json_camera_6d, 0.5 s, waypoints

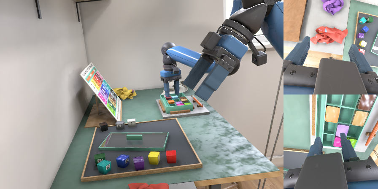R 156 -5 1367, 10 96 25, 92 -19 35, 44. L 120 -16 583, -56 81 16, -7 -25 97, 94. Camera 457, -10 -96 -25
{"right": {"position": [0.156, -0.005, 1.367], "rotation": [-0.385, -0.192, 0.903, 0.917, -0.188, 0.351], "gripper": 0.044}, "left": {"position": [0.120, -0.016, 0.583], "rotation": [-0.824, -0.532, -0.197, -0.072, -0.246, 0.967], "gripper": 0.094}}

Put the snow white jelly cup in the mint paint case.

{"right": {"position": [0.063, 0.022, 1.299], "rotation": [-0.826, -0.061, 0.561, 0.556, -0.263, 0.789], "gripper": 0.044}, "left": {"position": [0.120, -0.016, 0.583], "rotation": [-0.824, -0.532, -0.197, -0.072, -0.246, 0.967], "gripper": 0.094}}
